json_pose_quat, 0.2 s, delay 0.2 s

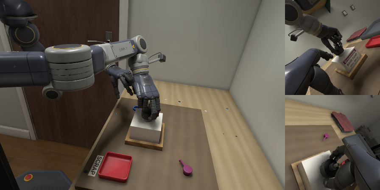R 591 -40 135, 1 0 -100, 37 -93 1, 54, tips 15 12 124, 23 81 126, 6 81 125, -10 40 66, -21 39 59. L 504 96 125, 38 -43 -82, -54 62 -57, 96, tips 15 12 123, 24 -104 125, 6 -106 125, -10 -40 66, -21 -39 60. Base. Camera 500 -583 514, 10 86 -49, 99 -7 8
{"right": {"position": [0.591, -0.040, 0.135], "rotation": [0.002, 0.982, 0.186, 0.003], "gripper": 0.054, "thumb": [0.015, 0.012, 0.124], "index": [0.023, 0.081, 0.126], "middle": [0.006, 0.081, 0.125], "ring": [-0.010, 0.040, 0.066], "little": [-0.021, 0.039, 0.059]}, "left": {"position": [0.504, 0.096, 0.125], "rotation": [0.105, -0.334, 0.894, -0.281], "gripper": 0.096, "thumb": [0.015, 0.012, 0.123], "index": [0.024, -0.104, 0.125], "middle": [0.006, -0.106, 0.125], "ring": [-0.010, -0.040, 0.066], "little": [-0.021, -0.039, 0.060]}, "base": [0.000, 0.000, 0.000]}

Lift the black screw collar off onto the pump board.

{"right": {"position": [0.591, -0.039, 0.134], "rotation": [0.002, 0.979, 0.202, 0.002], "gripper": 0.026, "thumb": [0.017, 0.046, 0.116], "index": [0.023, 0.062, 0.123], "middle": [0.006, 0.063, 0.122], "ring": [-0.010, 0.040, 0.063], "little": [-0.021, 0.039, 0.057]}, "left": {"position": [0.504, 0.097, 0.125], "rotation": [0.105, -0.334, 0.894, -0.280], "index": [0.024, -0.106, 0.124], "little": [-0.022, -0.039, 0.059]}}
